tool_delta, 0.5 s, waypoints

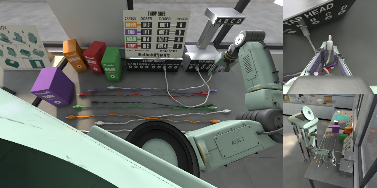R 481 452 470, 8 98 20, 93 0 -36, 15. Base. Head 24 57. Camera 545, 0 84 55, 100 0 0

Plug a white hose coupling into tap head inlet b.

R516480514508500462494 B500500500 E501499
